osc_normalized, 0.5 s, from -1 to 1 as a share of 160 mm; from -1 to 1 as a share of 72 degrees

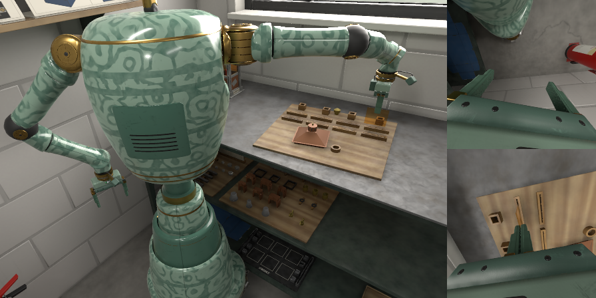R 227 -766 963, -1 0 -100, -87 49 1, 1. L 131 324 646, 1 1 -100, -56 83 1, 110. Base. Camera -834 -211 1497, 84 4 -54, 1 -100 -6

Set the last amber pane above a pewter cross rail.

[0.256, 0.624, 0.172, -0.013, 0.000, 0.154, 1.00, 0.000, 0.000, 0.000, 0.000, 0.000, 0.000, -1.00, 0.000, 0.000, 0.000]
